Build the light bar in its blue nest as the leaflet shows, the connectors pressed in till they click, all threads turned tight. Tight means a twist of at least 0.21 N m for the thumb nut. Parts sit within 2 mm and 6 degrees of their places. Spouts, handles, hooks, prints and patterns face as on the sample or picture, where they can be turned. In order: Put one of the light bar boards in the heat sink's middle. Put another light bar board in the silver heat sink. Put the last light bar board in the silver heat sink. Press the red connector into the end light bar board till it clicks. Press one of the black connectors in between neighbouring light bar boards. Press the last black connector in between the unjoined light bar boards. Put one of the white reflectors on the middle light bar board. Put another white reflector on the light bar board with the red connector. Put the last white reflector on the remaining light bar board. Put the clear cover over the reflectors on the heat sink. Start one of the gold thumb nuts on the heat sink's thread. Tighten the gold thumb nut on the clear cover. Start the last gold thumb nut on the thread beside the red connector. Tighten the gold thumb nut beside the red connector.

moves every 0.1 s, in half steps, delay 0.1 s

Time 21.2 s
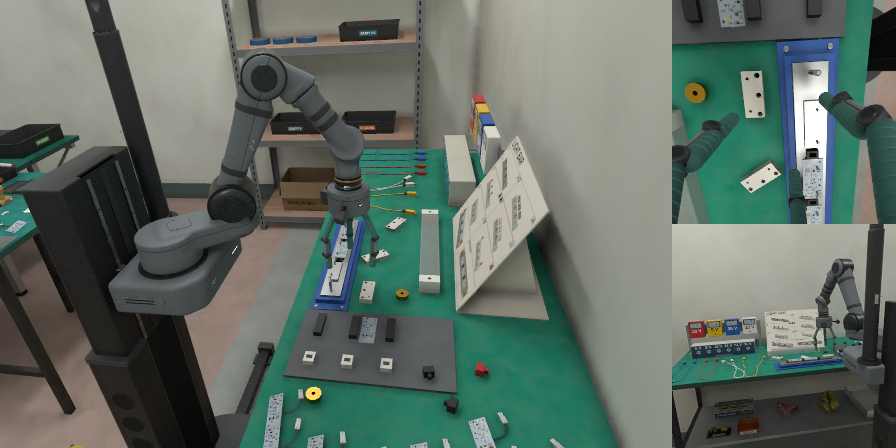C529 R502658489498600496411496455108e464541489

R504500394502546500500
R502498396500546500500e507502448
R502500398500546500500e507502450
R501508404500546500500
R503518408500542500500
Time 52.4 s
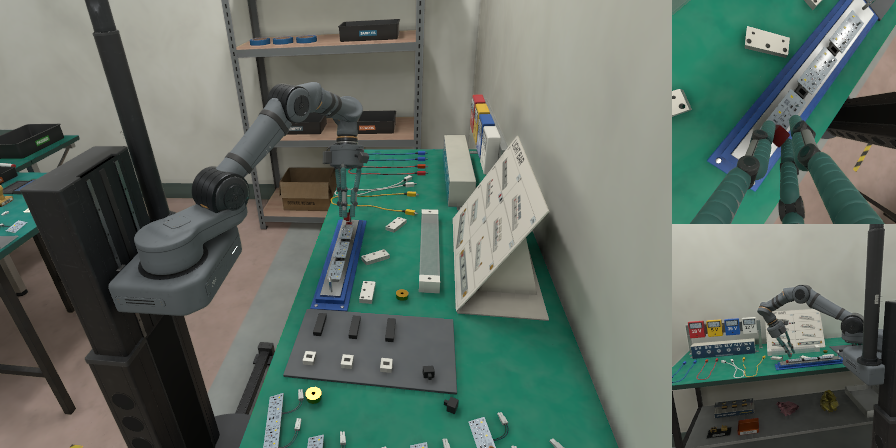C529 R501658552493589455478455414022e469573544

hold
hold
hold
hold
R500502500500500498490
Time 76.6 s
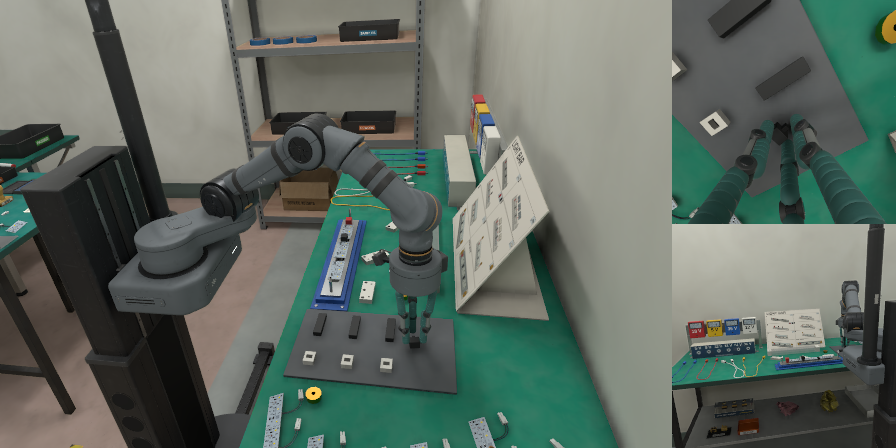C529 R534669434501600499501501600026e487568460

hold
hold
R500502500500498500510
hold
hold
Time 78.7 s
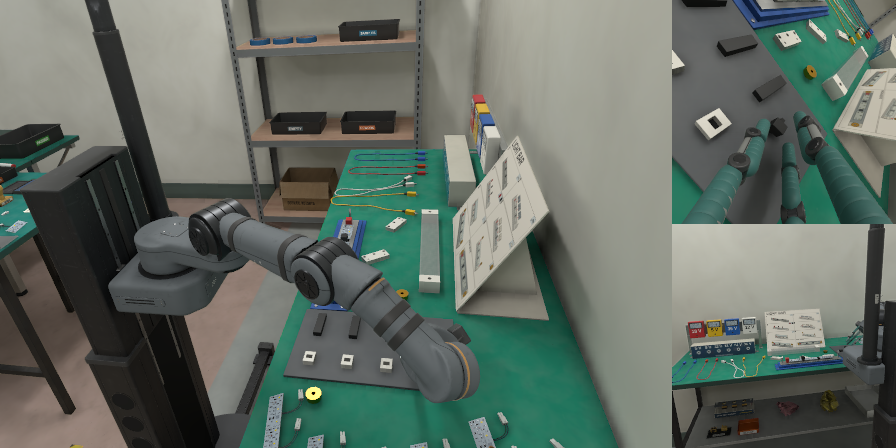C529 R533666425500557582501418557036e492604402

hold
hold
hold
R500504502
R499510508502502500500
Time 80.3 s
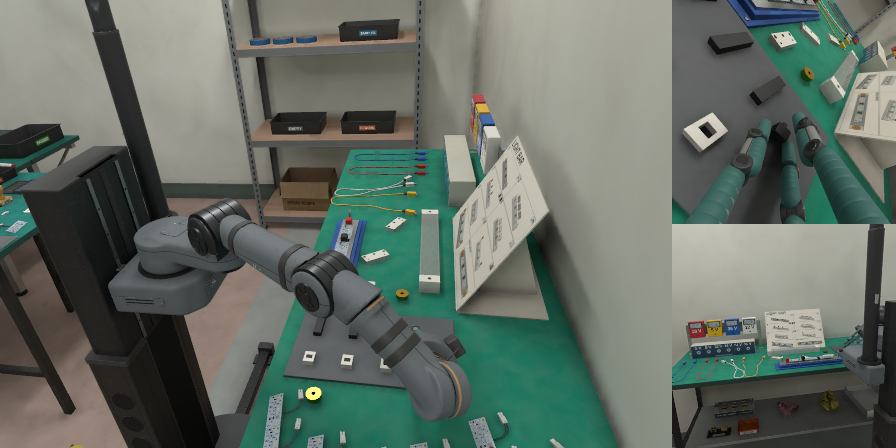C529 R533671429502551586501414551028e492608402

hold
hold
hold
R500500500500500500507
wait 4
R500484502498500502500
R497468506497502506500
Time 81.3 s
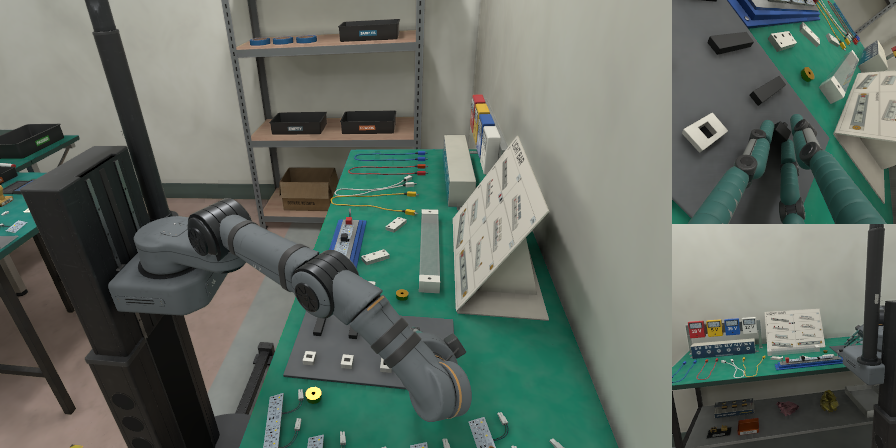C529 R533670429502552585502414552026e492607402

R490462523492504517500
R480468542487508531500
R472480564480512544500
R465490575475516554500e511430593
R462496581470520557500e506438607
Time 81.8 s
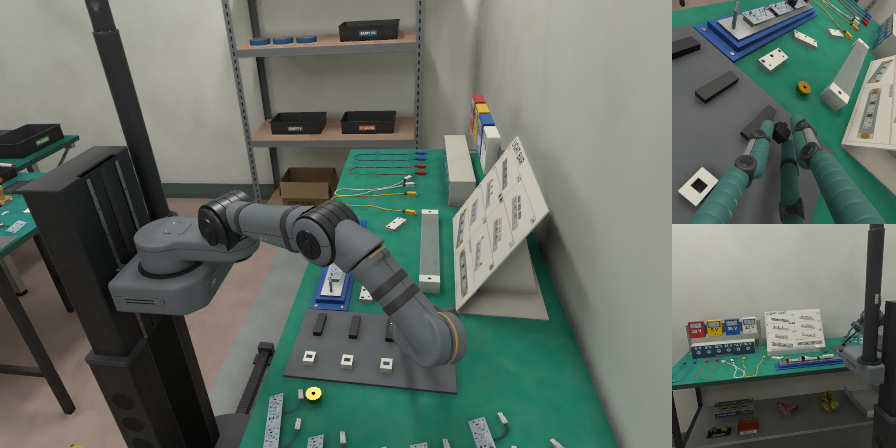C529 R528663440495561579528425560026e493591413

R462498581469524555500
R462498581467526553500
R462498579465526553500
R464498581461528548500
R464500581459530546500
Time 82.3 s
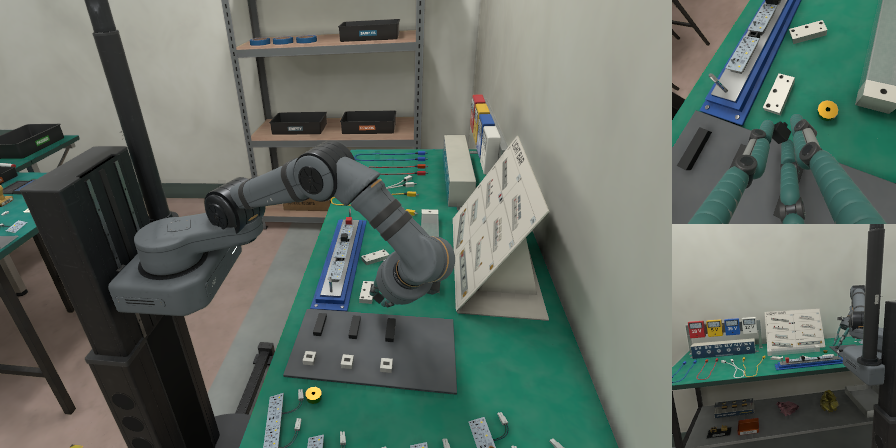C529 R518662462477576561572471563026e493575441

R462498581458532542500
R464498581458532540500
R464498579456534536500
R464500579453536534500
R462500581451536531500
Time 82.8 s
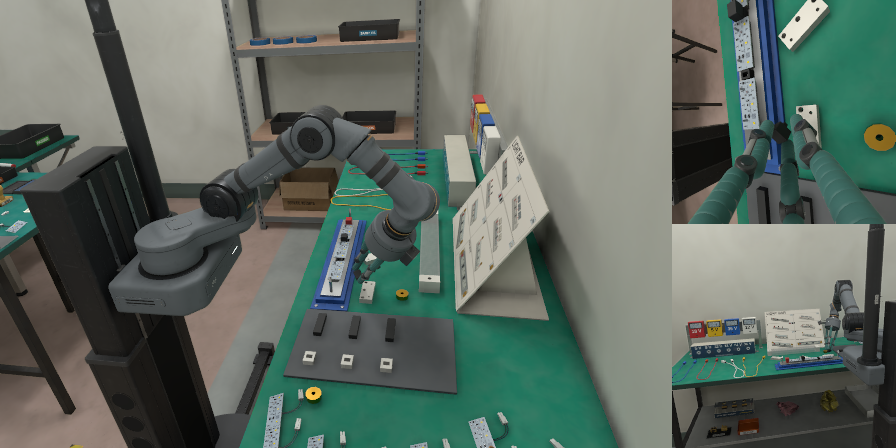C529 R508662484463585537590523538026e490567469

R462500581451536527500
R464500577452534521500
R467498569454532518500
R477498550467524513500
R487500531481516508500
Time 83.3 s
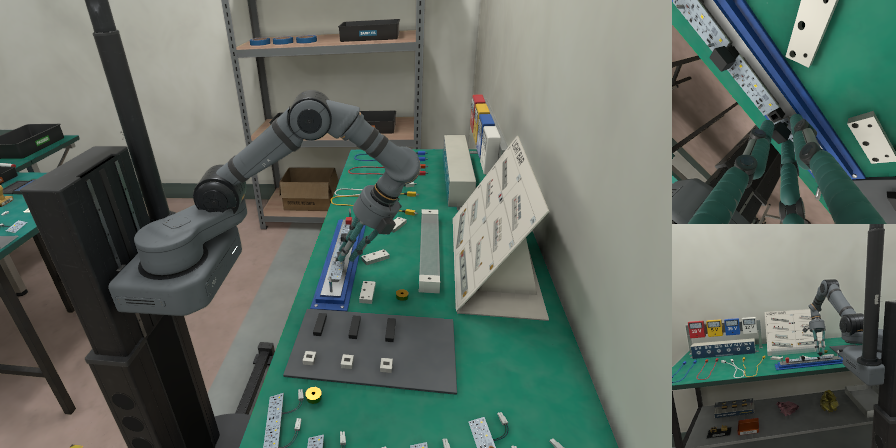C529 R498662505451587511586550490026e485566497

R495502514491508505500
hold
R500500500
hold
R500500500500500500490
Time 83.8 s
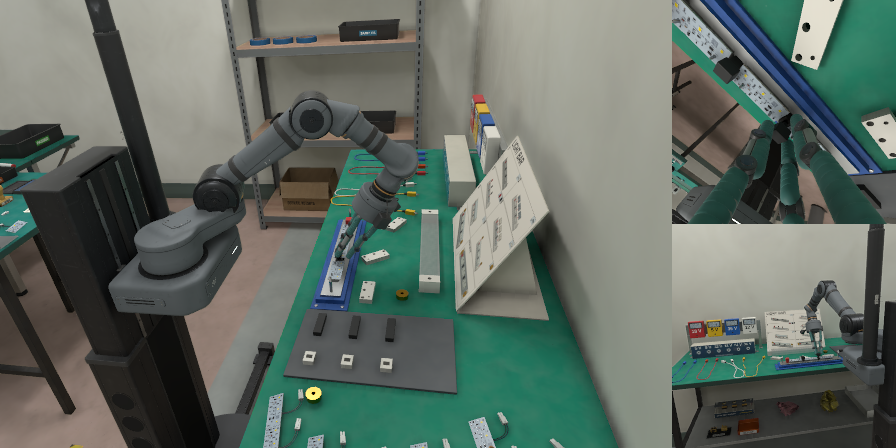C529 R498662507450586509585551486026e485566499

R500500500
hold
R500504500
R500510498e498508502
R500514500e498512504
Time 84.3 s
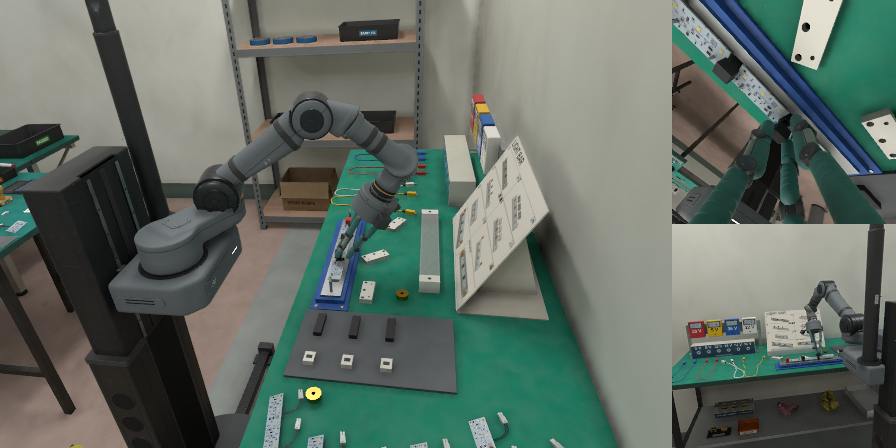C529 R498663507450586509585551486025e485567499

R500514500
R500514500
R500516500
R500512500
hold
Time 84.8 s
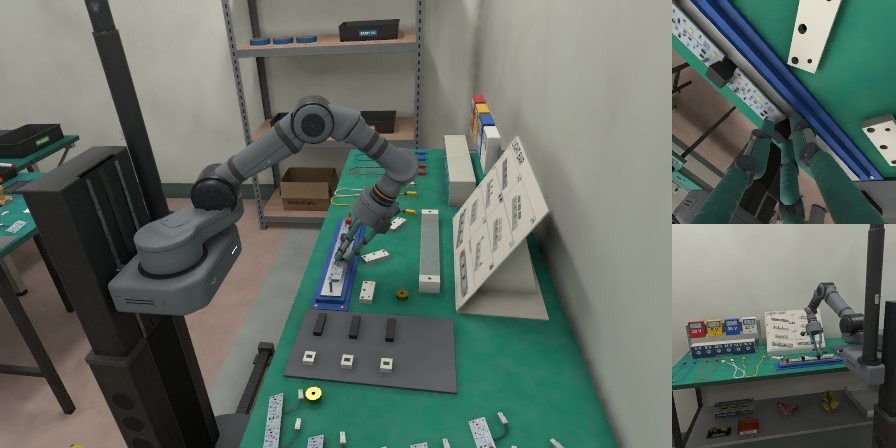C529 R498665507449586509584552485025e486569500

hold
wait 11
R500504500500500498506
R500500500
R500498500
hold
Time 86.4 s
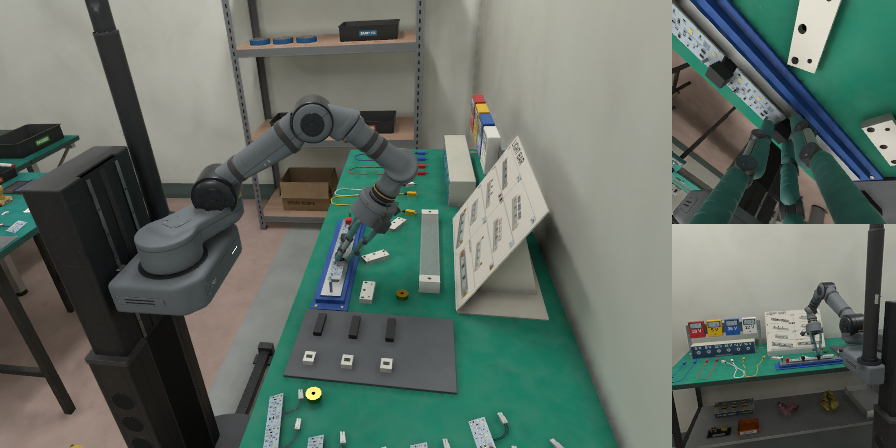C529 R498665507450586509585551485025e486569500

hold
R500500500
R500502500
R500504500
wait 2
R500502500500500500510
R500500500500500500507
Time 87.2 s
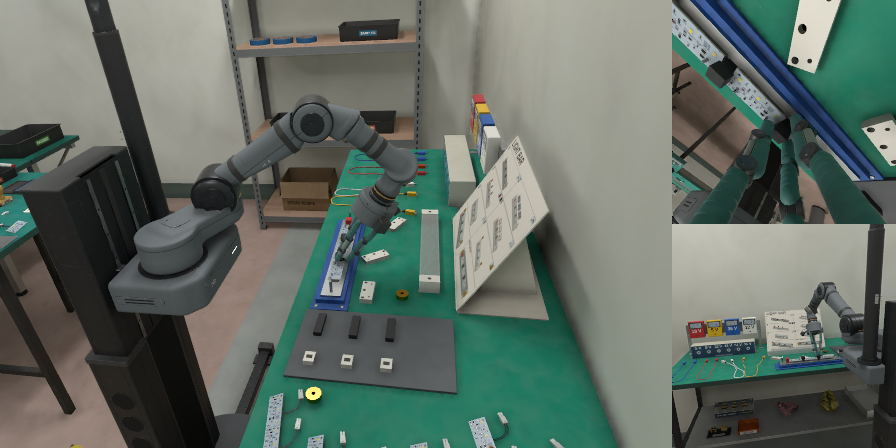C529 R498665507450586509585551485026e486569500

hold
hold
hold
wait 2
R504498500502492496527
R508496503509482493500
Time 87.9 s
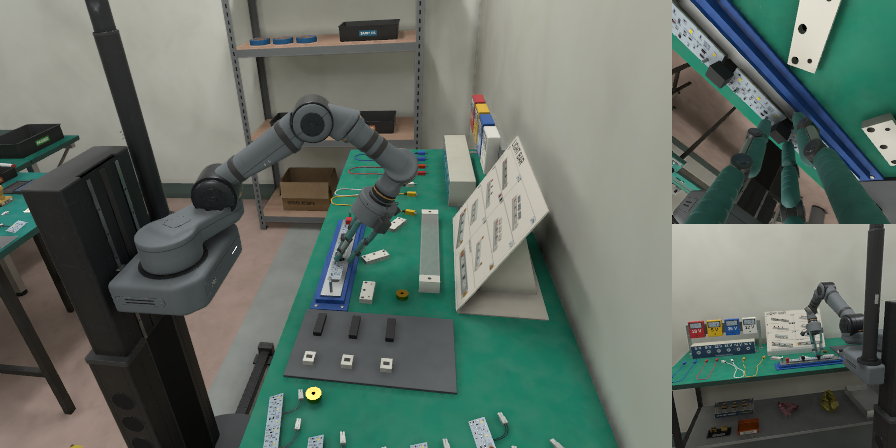C529 R498665507450586509585551486033e486569500

R513496507517466488500
R519498508522454484500
R523498510524446480500
R525498510524440478500
R525498510522440480500
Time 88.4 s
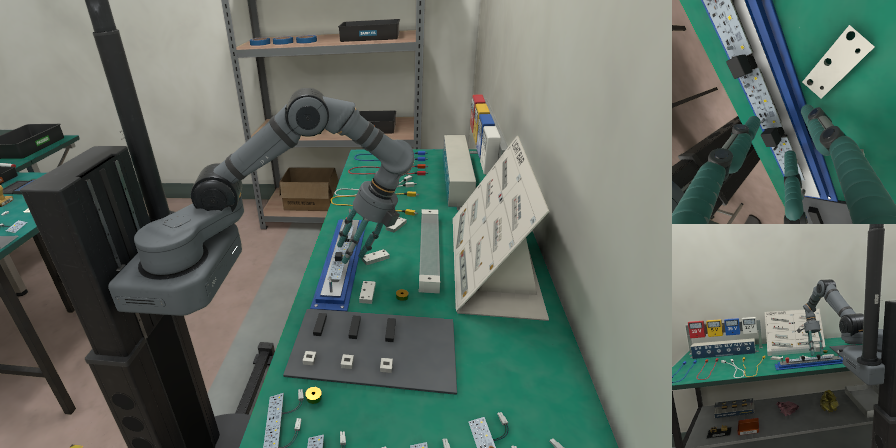C529 R503664509460591507588537529059e483565501

R523500510522440480500
R525500510520438480500
R525500512518436480500
R523502512514436479500
R525506510512436481500
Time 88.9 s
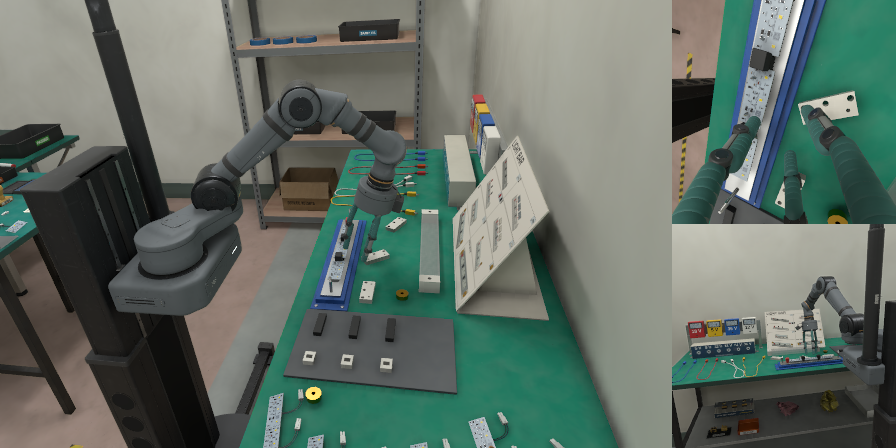C529 R509664512474597505559512580060e479561504

R525510510510436481500e487500515
R525512510510436481500
R523510510508434483500
R523510510504434482500
R525512510502438482500
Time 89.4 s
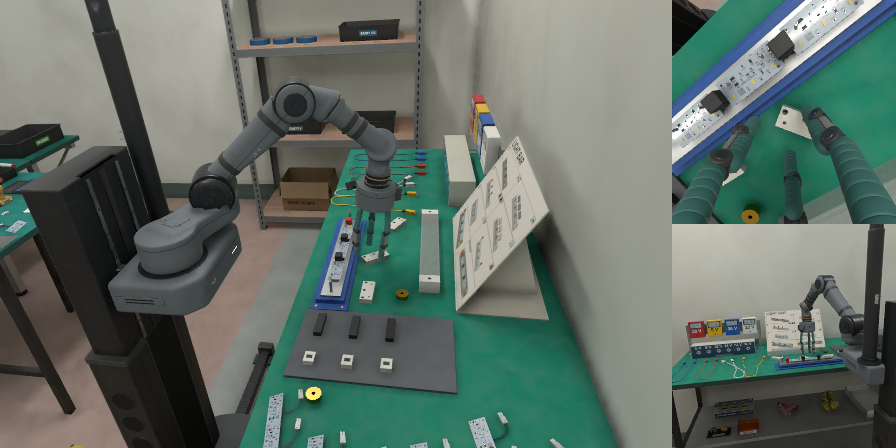C529 R517667515491600501495498600060e475559508

R521510510502444484500
R515508508501458488500
R510506503499474494500
R506502501498488498500
R502500500
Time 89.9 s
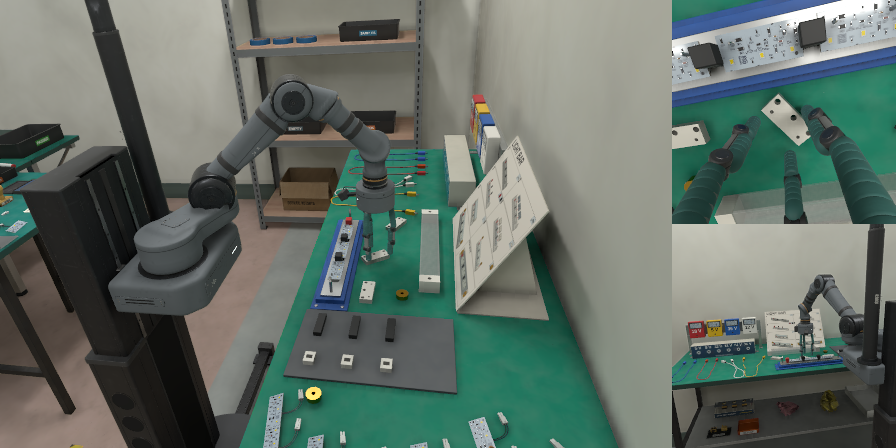C529 R521669517500600500462500593060e474559509

hold
hold
R498506500
R500512500
R500518500
R500520500
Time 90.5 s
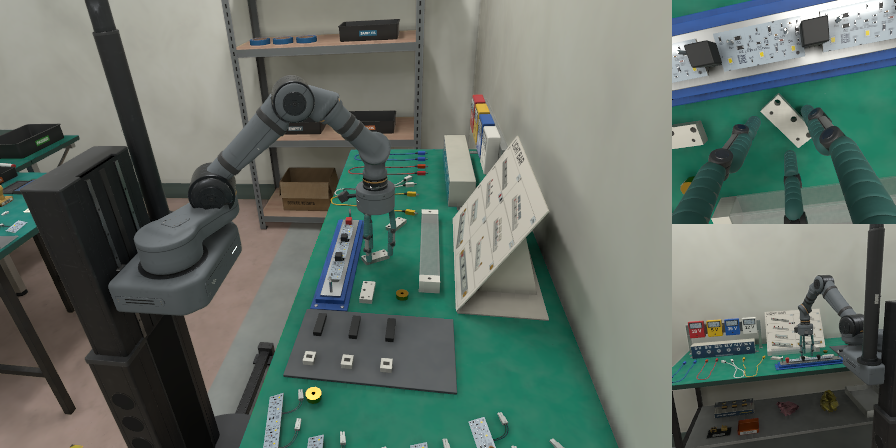C529 R521670517500600500462500592059e475560510

R498518500502500500500
R500514500
R500508500
hold
hold
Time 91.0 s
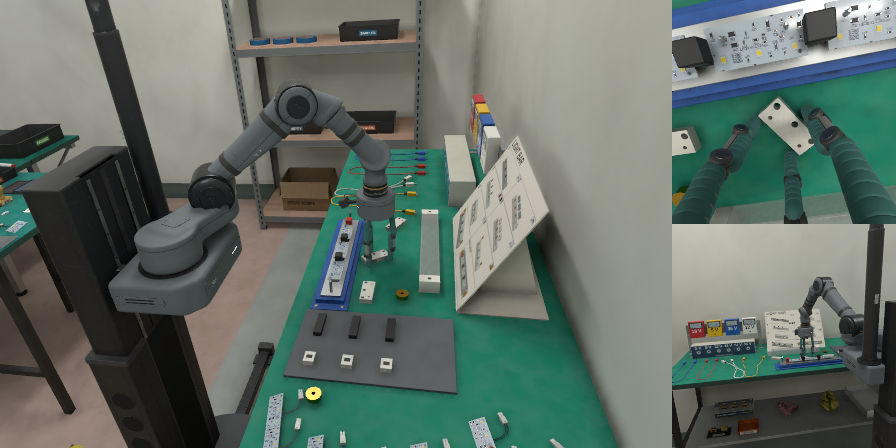C529 R521674517500600501462499592060e476562510

R500500500500500498484
hold
hold
hold
hold
